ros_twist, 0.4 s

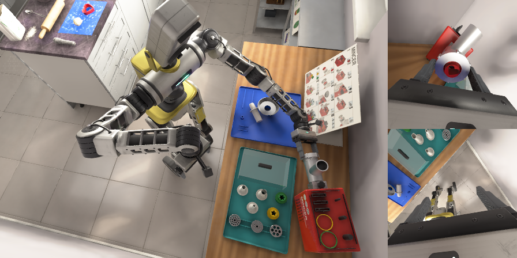R 404 -230 1259, 0 0 -100, 0 -100 0, 110. L 689 186 961, 72 -70 3, -63 -63 46, 76. Base. Camera 627 -367 2076, -35 25 -90, 73 68 -9

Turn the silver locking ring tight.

right_twist: {linear: {x: 0.000, y: 0.000, z: 0.000}, angular: {x: 0.00, y: 0.00, z: 0.00}}
right_gripper: {position: 0.110}
left_twist: {linear: {x: 0.003, y: 0.000, z: 0.000}, angular: {x: 1.46, y: -1.41, z: 0.06}}
left_gripper: {position: 0.065}
cmd_vel: {linear: {x: 0.000, y: 0.000}, angular: {z: 0.000}}
